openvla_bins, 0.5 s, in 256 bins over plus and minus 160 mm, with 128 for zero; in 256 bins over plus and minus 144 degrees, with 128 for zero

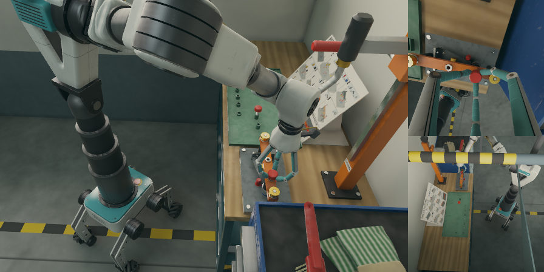R 213 118 828, -2 69 72, -34 68 -65, 24, tips 0 -19 198, 15 8 199, -17 10 199. Base. Camera 1583, 2 -69 -72

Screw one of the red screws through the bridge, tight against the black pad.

128 128 128 128 129 129 14 128 121 131 137 133 134 120 133 133 128 128 128
